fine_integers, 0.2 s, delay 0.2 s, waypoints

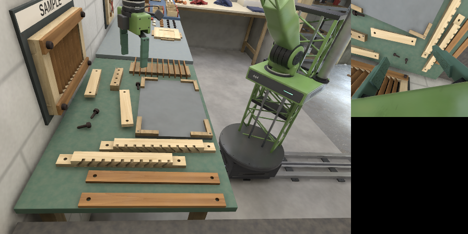R 982 -109 273, 0 0 -100, 0 100 0, 104. Base. Camera 1351 487 564, -57 -57 -60, -76 64 11
98237,-10865,27329,-1,31415,0,10400,0,0,0

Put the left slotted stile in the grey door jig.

98263,-6554,23888,2493,31320,9,6530,0,0,1
